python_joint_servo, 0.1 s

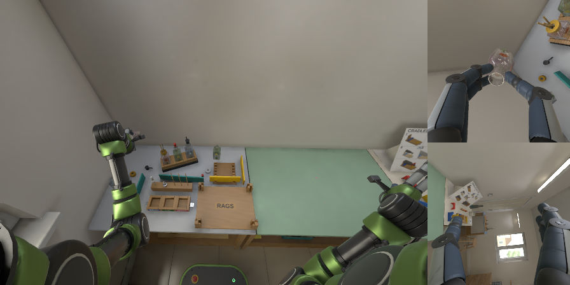R joints 53 0 141 1 -88 0, 393 -624 508, 61 -79 4, -2 3 100, 126, tips 0 -75 146, 12 74 147, -12 74 147. L joints 20 21 110 3 -113 5, 648 424 383, 79 29 -54, -48 -26 -84, 18, tips 0 17 145, 12 -18 147, -12 -18 146. Torso joints 725. Base. Camera 112 2 969, 66 2 -75, 3 -100 0
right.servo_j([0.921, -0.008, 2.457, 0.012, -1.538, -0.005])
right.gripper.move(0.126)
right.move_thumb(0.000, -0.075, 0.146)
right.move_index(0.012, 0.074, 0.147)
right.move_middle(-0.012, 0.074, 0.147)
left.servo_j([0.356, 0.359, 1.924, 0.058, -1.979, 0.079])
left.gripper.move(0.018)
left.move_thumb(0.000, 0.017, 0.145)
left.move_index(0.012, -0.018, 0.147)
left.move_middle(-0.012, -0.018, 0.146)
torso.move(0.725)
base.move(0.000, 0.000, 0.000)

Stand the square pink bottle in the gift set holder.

right.servo_j([0.922, -0.008, 2.457, 0.013, -1.538, -0.006])
left.servo_j([0.327, 0.360, 1.951, 0.428, -1.987, 0.512])
left.gripper.move(0.003)
left.move_thumb(0.000, 0.008, 0.141)
left.move_index(0.012, -0.009, 0.143)
left.move_middle(-0.012, -0.009, 0.143)
